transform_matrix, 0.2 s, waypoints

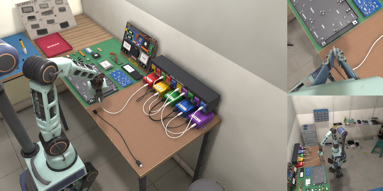R 364 225 66, 11 33 -94, 95 -32 0, 10. Base. Camera -32 -771 1082, 42 59 -69, 80 -59 -1
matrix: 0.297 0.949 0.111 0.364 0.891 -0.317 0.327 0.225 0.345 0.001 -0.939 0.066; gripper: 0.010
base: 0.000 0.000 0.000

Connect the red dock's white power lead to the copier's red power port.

matrix: 0.432 0.887 0.160 0.394 0.833 -0.461 0.305 0.220 0.345 0.001 -0.939 0.097; gripper: 0.000
